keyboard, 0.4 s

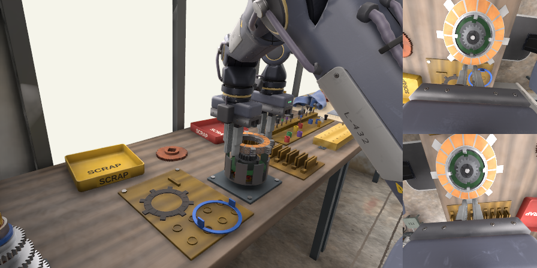R 183 258 659, 0 100 0, -69 0 72, 11. L 83 257 563, 0 100 0, 70 0 -72, 11. Base. Camera 377, 1 37 93, 100 -4 0

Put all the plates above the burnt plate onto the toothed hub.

R> d1 f13 w1 x11 L> d1 f14 x11
